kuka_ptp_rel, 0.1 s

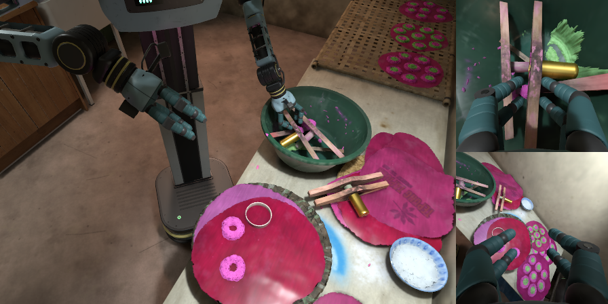R joints 88 55 -93 123 -107 33 -116, 485 -19 526, 42 70 -57, 83 -4 56, 49, tips 18 -33 131, 19 33 131, -19 33 131, -19 -33 131. L joints -53 14 5 110 -24 -42 118, 193 399 125, 35 41 -85, 11 -91 -40, 26, tips 18 21 130, 19 -20 131, -19 -21 131, -19 19 130. Torso joints 931. Camera 879 -62 917, -60 18 -78, 28 96 -1

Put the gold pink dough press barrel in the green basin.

R: PTP_REL {A1 0.05, A2 -0.02, A3 0.02, A4 -0.01, A5 0.07, A6 0.04, A7 -0.02}
R: GRIP(49.4)
L: PTP_REL {A1 -2.43, A2 0.62, A3 0.23, A4 3.83, A5 0.56, A6 -1.68, A7 0.03}
L: GRIP(36.5)
